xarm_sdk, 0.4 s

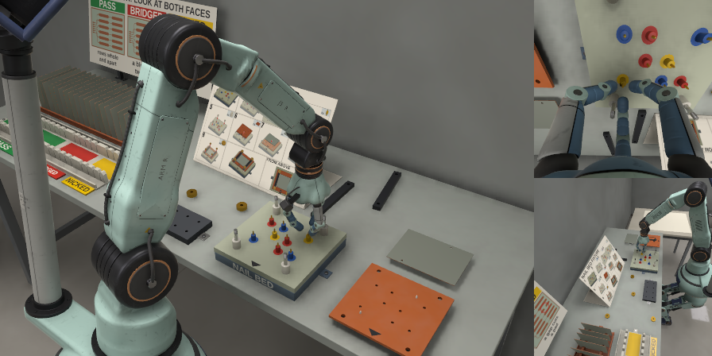R 362 -105 85, 0 0 -100, 48 88 0, 21, tips 0 -18 147, 16 9 147, -16 9 147. Base. Camera -422 -606 853, 65 51 -56, 60 -80 -4
arm.set_servo_cartesian([362.3, -105.0, 85.5, 179.9, 0.1, 151.2])
arm.set_gripper_position(124)
arm.move_thumb(0.0, -18.4, 146.6)
arm.move_index(15.7, 9.5, 146.6)
arm.move_middle(-16.1, 9.2, 146.5)
base.move(0.0, 0.0, 0.0)

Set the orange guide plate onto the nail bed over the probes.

arm.set_servo_cartesian([363.1, -105.9, 94.7, 180.1, 0.0, 144.2])
arm.set_gripper_position(273)
arm.move_thumb(0.0, -36.4, 146.6)
arm.move_index(31.7, 18.5, 146.6)
arm.move_middle(-31.1, 18.2, 146.5)
